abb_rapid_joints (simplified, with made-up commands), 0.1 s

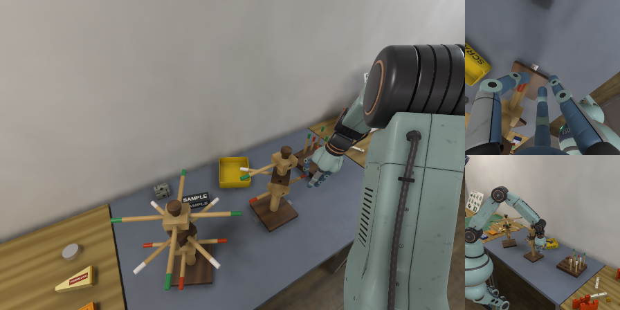R joints 47 28 102 22 48 120, 360 -329 141, 12 14 -98, -99 4 -11, 30, tips 0 -32 146, 14 13 156, -15 8 156. Torso joints 273. Base. Head -29 42. Camera 46 167 730, 65 -35 -67, -48 -88 0
MoveAbsJ [46.6,28.0,102.0,22.3,47.9,120.2], v10, fine, tool0;
g_MoveTo 29.6;
Set_thumb [0.0,-32.1,146.3];
Set_index [14.4,13.0,156.2];
Set_middle [-14.6,8.4,155.8];
Set_torso [273.3];
Set_base [0.0,0.0,0.0];
Set_head [-28.6,42.3];

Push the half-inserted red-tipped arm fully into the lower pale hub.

MoveAbsJ [45.3,27.1,103.7,22.4,47.6,119.7], v80, fine, tool0;
g_MoveTo 28.6;
Set_thumb [0.0,-31.1,146.7];
Set_index [14.2,12.7,156.2];
Set_middle [-14.6,8.2,155.7];
Set_head [-28.4,42.3];
